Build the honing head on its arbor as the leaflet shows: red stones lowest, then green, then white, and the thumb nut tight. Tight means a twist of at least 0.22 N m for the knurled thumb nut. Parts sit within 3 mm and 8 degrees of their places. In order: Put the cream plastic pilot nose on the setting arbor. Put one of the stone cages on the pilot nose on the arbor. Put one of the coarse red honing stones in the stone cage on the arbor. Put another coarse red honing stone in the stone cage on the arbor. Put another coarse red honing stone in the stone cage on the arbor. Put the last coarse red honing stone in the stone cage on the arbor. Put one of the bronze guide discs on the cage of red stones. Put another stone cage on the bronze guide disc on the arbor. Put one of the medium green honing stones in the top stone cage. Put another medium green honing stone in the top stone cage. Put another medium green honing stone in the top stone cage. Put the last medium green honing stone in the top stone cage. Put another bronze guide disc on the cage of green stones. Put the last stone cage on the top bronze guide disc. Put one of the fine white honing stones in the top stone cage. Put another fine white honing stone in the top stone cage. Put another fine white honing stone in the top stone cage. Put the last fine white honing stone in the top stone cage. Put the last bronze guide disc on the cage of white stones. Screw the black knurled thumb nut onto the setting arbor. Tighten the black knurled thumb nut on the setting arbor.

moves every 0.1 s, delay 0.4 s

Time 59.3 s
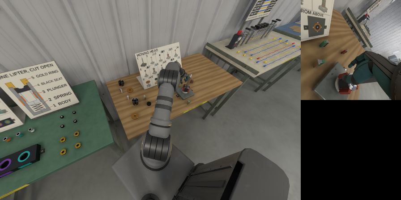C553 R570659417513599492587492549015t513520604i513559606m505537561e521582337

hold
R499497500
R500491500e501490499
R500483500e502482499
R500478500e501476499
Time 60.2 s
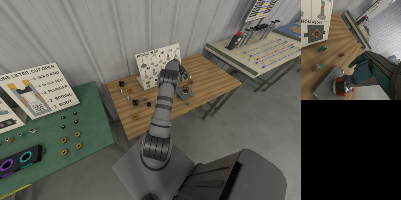C553 R569656419513599492587492549015t513520604i513559606m505537562e521583337

hold
hold
hold
R497491497500495502500t500499500
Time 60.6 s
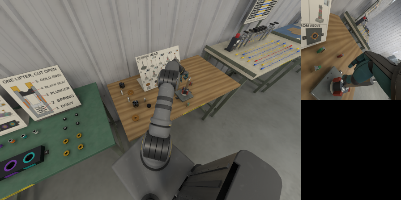C553 R569656419513599492587493549015t513520604i513559606m505537562e521582337

R493480493500489504500
R487462486499480507500
R482448480497472510500
R477438476495466512500
R475438474494461512500
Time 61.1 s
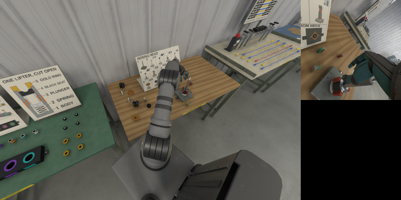C553 R568656419513599492586493550015t513520604i513559606m505537562e521581337

R472450473492459511500
R471465472492457511500
R469481471491456510500
R469491470492454509500e521496477
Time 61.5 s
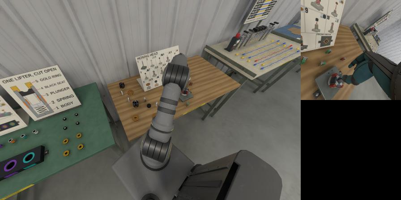C553 R563641413505600492568502573016t513519604i513559606m505537562e525566324

R468497469495454508500e520498479
R469500469498454508500e520499479
R469502469502455508500e518500479
R469507469504455509500
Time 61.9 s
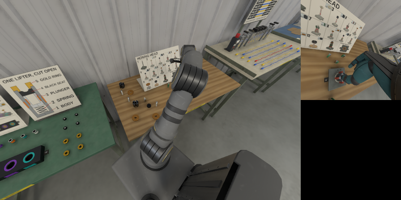C553 R553627403499599484524516596016t513519604i513559606m505537562e531559311

R471521471504458510500
R474537473504461511500
R476555476503465511500
R478566478503468511500
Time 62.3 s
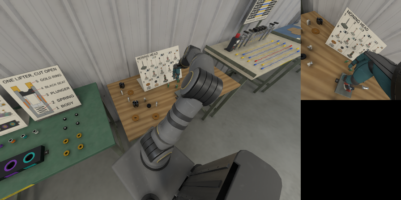C553 R542627392501598480470519593016t513519604i513559606m505537562e537558303

R479571479502470510500
R481568481501472510500
R484555485500478508500
R488539489500484505500
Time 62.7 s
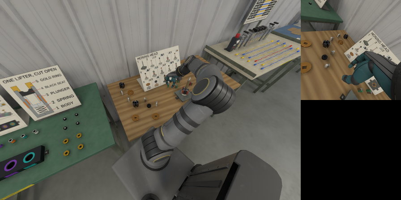C553 R533637382498599485428509569016t513519604i513559606m505537562e546563300

R493521494
R497509497500496501500
hold
hold
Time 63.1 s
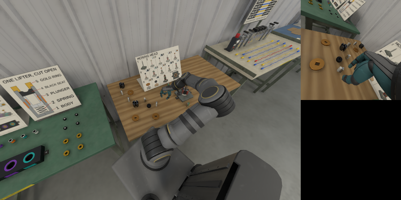C553 R526661376491598485409498541016t513519604i513559606m505537562e557578306

hold
B499496496
B495486483
B490472465
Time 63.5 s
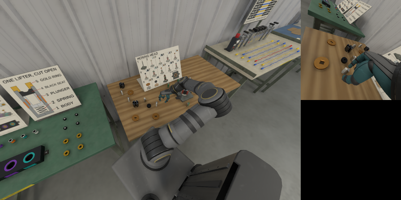C553 R525666374490598484406496534016t513519604i513559606m505537562e558582308

R502500502 B484459449
B480449438
B478445432
B479446432
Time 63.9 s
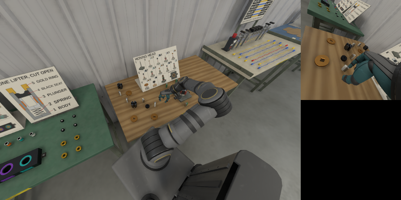C553 R525666374490598484406496534016t513519604i513559606m505537562e558582309

B481452440
B486462453
B491477471
B498489488
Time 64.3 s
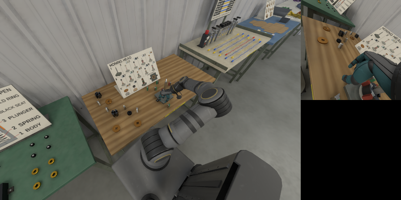C553 R525666374490598484406496534016t513519604i513559606m505537562e555582308

B505489498
B512479501
B519466501
B525455500
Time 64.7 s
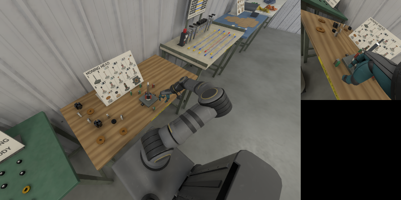C553 R524667374490598484406496534016t513519604i513559606m505537562e557582308

B530447500
B532444500
B531444500
B529448500
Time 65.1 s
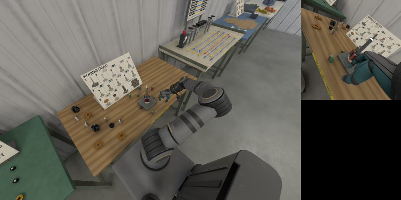C553 R525666374490598484406496534016t513519604i513559606m505537562e558582307

B525455500
B519466500
B512479500
hold
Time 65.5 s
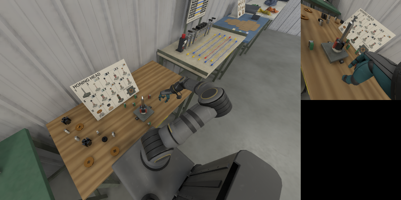C553 R525666374490598484406496534016t513519604i513559606m505537562e558582305

hold
hold
hold
hold
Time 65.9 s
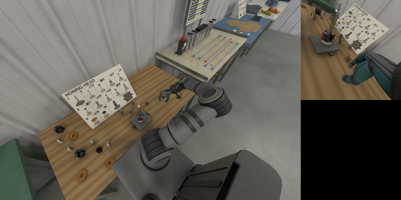C553 R524667373490598484406496534016t513519604i513559606m505537562e558582307

hold
R496500505499494498500
R491501511497487496500
R484502520495475493500
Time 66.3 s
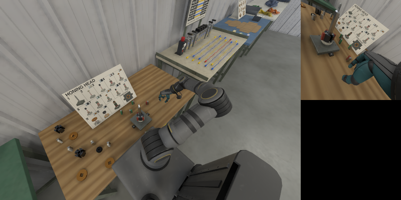C553 R525666374490598484406496534016t513519604i513559606m505537562e558582308

R478503527494466490500
R473503531494458487500
R470504530495454485500
R469504525497452485500
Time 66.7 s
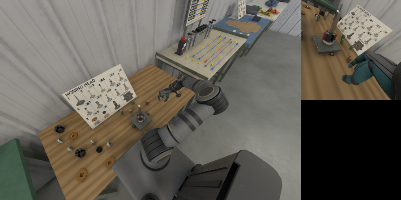C553 R523666376494598482403499525016t513519604i513559606m505537562e557583312

R469504520498452486500
R470504514499452488500
R470503509499452491500
R471503503497452494500
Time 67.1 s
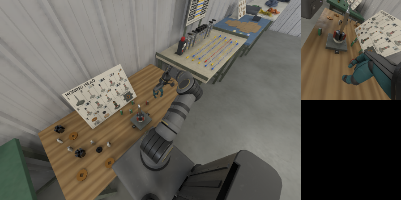C553 R516668386519596478404513476016t513519604i513559606m505537562e543591331

R472503498494453496500
R473504492491454497500
R473504487489455497500
R473503482488456496500e475499501
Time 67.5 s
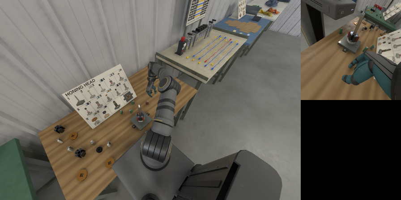C553 R506669391539592494435523428016t513519604i513559606m505537562e524598342

R474504478488457495500e479495499
R479507478489462494500e483496499
R485511481491468494500
R493513488494479495500
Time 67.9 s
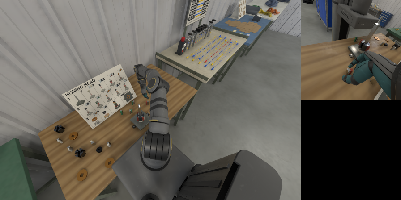C553 R497670389542590507485515402016t513519604i513559606m505537562e511600345

R499513494497488497500
R501508498499495499500
hold
hold
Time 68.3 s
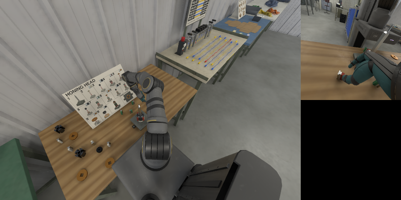C553 R490673382543589515529502404016t513519604i513559606m505537562e504599344

R501500500
hold
hold
hold
hold
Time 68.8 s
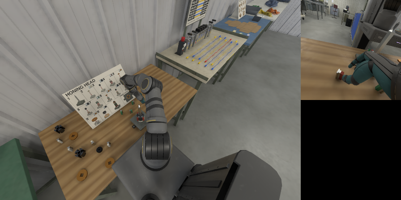C553 R490676381543589517536500407016t513519604i513559606m505537562e503599345

hold
R504508503500498499500t500504500i500493499
R508516504500497499500
R508520504t500504500i501493499
R505518502t500503500i501495500
R501511501t500503500
Rt500503500i500497500
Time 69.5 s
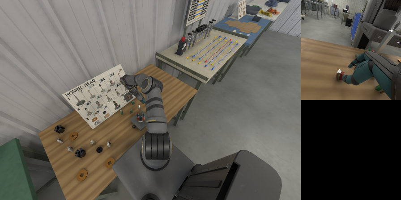C553 R491677381543588517536500407015t513520604i512558606m505537562e503600345

Rt500503500i500496500
Rt500504500i500496500
Rt500504500i501496500
Ri500497500
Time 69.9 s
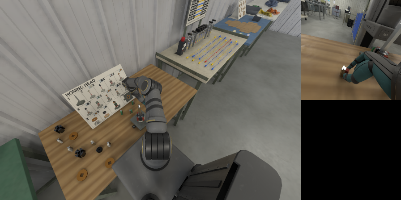C553 R493683382544588518538500408007t513524604i513551605m505537562e502604345

Rt500502499i501496498
Rt500506498i501492497m500500497
hold
Rt500508498
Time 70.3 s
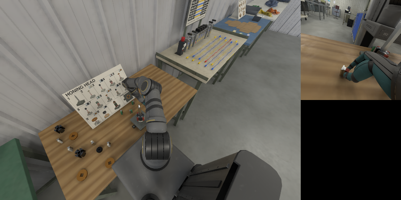C553 R493683382544588518538500408003t513527604i513548606m505537562e502604345

Rm500500497
R500499500t501507498
R500493500m500500497
R500485498
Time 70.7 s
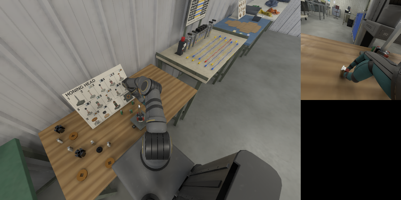C553 R493683382544588518538500408001t513527604i514546605m505537560e502604345

R500474493500504500500
R499467487500510500500m500500498
R498466479501522500500
R497469473501532500500e522482495
